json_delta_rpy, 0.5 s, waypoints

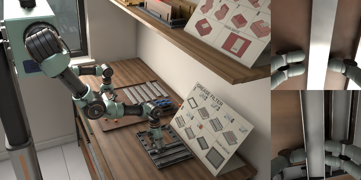R 529 -285 7, 5 -21 -98, 1 -98 21, 23, tips 0 -21 129, 12 19 130, -12 19 129. L 427 235 5, -3 0 -100, -100 0 3, 33, tips 0 26 130, 12 -24 130, -12 -24 130. Base. Camera 25 -1093 974, 35 77 -53, 92 -40 2

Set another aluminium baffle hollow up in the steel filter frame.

{"right": {"position": {"x": 0.0, "y": 0.3, "z": -1.0}, "rotation": {"roll": 0.2, "pitch": -0.6, "yaw": 0.0}, "grip": 0.07, "thumb": {"thumb_x": 0.0, "thumb_y": 6.5, "thumb_z": -2.6}, "index": {"index_x": 0.0, "index_y": -6.6, "index_z": -2.3}, "middle": {"middle_x": 0.0, "middle_y": -5.9, "middle_z": -2.1}}, "left": {"position": {"x": -0.7, "y": 0.4, "z": -2.3}, "rotation": {"roll": -0.1, "pitch": -1.8, "yaw": 0.0}, "grip": 0.25, "thumb": {"thumb_x": 0.0, "thumb_y": -2.2, "thumb_z": 0.3}, "index": {"index_x": 0.0, "index_y": 0.6, "index_z": 0.8}, "middle": {"middle_x": 0.0, "middle_y": 0.6, "middle_z": 0.8}}}
